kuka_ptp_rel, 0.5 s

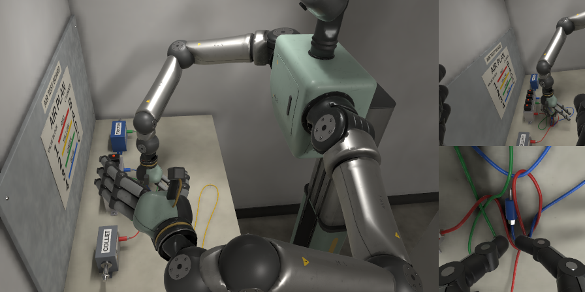R joints 80 23 -114 84 -56 -4 -19, 536 -104 939, 3 10 -99, -98 18 -1, 6, tips 0 -13 145, 23 102 129, 0 11 146, -23 103 129. L joints 27 79 2 93 -59 62 130, 510 359 1484, 28 -96 -10, -91 -23 -34, 126, tips 0 76 145, 23 -74 147, 0 -74 147, -23 -74 147. Torso joints 937. Base. Camera 472 839 1939, -15 -76 -63, -99 15 5

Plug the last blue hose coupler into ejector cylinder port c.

R: PTP_REL {A1 -2.97, A2 -2.36, A3 -0.82, A4 -5.25, A5 2.38, A6 0.11, A7 -2.05}
R: GRIP(6.1)
L: PTP_REL {A1 -0.21, A2 -0.10, A3 0.40, A4 0.17, A5 -0.13, A6 -0.16, A7 0.06}
